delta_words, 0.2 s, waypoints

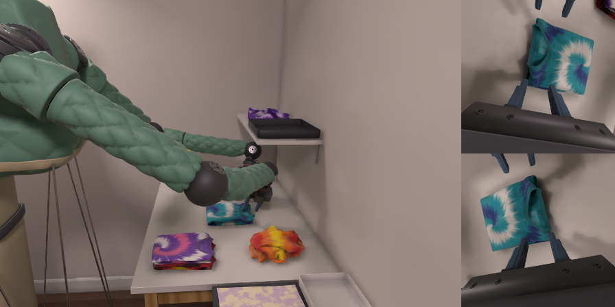R 100 613 1306, -25 90 35, 97 23 10, 42. L 78 612 1463, -18 91 -39, -97 -23 -10, 42. Base. Camera 1472, 1 27 96, 100 -2 0

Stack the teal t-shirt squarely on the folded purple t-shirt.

R left 43 up 3 near 4 tipright 4 L left 42 up 3 near 2 tipright 4 B500500500
